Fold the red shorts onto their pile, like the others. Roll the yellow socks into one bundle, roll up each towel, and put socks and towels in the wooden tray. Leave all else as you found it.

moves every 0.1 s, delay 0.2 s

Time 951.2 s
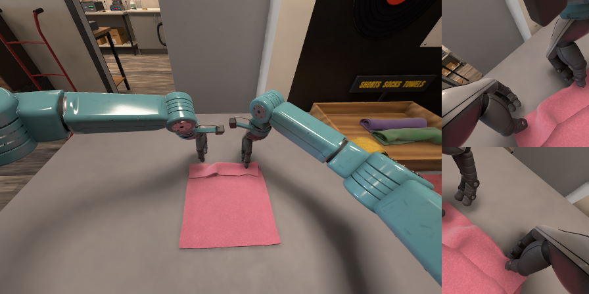C543 R521613352491588453499547588000t515535625i521550626m505550626e573567298 L484603352509599486502486401027t515474624i522432625m504433625e417537301 E500543

L500508500498500499500
L500510499498500499500
L500511499498500500500
L501512499498501500500
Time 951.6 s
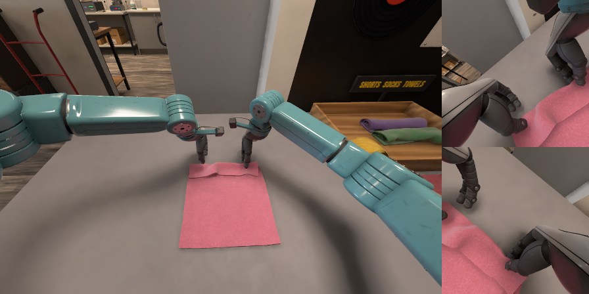C543 R521613352491588453499547588000t515535625i521550626m505550626e573567298 L484605352510598485502484401027t515474624i522432625m504433625e417538301 E500543

L501512500498501500500
L500511500498500500500
L500508500498500500500e503501501
L500506500498500500500
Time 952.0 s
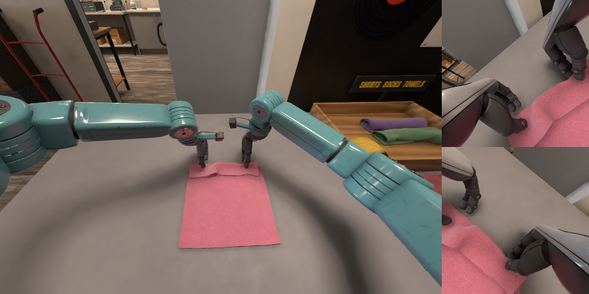C543 R521613352491588453499547588000t515535625i521550626m505550626e573567298 L485611352510598481501481402027t515474624i522432625m504433625e418541301 E500543

L500503500
hold
hold
L499500500496500500500t501497500i500503500m500502500
